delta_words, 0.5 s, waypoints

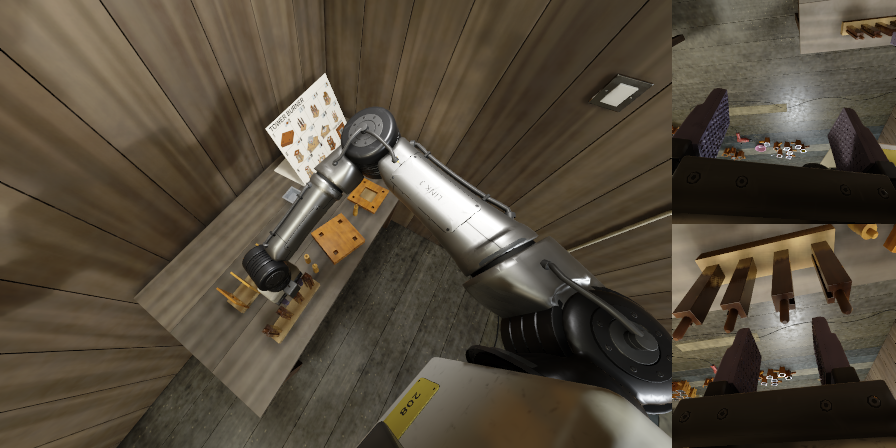R -128 632 120, 11 99 -8, 56 0 83, 50. L -414 186 -162, 0 100 0, 76 0 64, 94. Base. Head -40 63. Camera 1652, 0 89 46, 100 0 0

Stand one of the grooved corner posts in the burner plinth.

R right 1 down 46 away 1 tipaway 0 close 9 B500500500 E500500
